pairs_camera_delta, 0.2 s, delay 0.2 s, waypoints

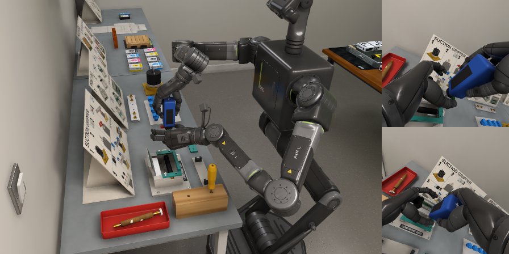R -85 -51 1296, -2 85 53, -98 10 -19, 36, tips 17 20 124, 25 71 125, 7 71 125, -10 43 56, -22 42 51. L -97 10 1304, -48 -17 86, 86 -27 43, 79, tips 15 1 124, 23 -92 125, 6 -93 125, -10 -40 66, -21 -39 59. Base. Camera 964, 2 -83 -55

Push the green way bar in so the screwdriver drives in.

R: position x=+0 y=-1 z=+0 rotation rx=-0.1 ry=+0.0 rz=-0.1 grip=-14 thumb thumb_x=+4 thumb_y=+39 thumb_z=-15 index index_x=-4 index_y=-21 index_z=-6 middle middle_x=-1 middle_y=-19 middle_z=-8 ring ring_x=+0 ring_y=-1 ring_z=+0 little little_x=+1 little_y=-1 little_z=+1 | L: position x=+39 y=+4 z=-29 rotation rx=-0.1 ry=-0.1 rz=+0.0 grip=-6 thumb thumb_x=+1 thumb_y=-5 thumb_z=+1 index index_x=+0 index_y=+1 index_z=+0 middle middle_x=+0 middle_y=+0 middle_z=+0 ring ring_x=+0 ring_y=+0 ring_z=-1 little little_x=+1 little_y=+0 little_z=+0 | base forward=+1 left=+0 turn_left=+0.0
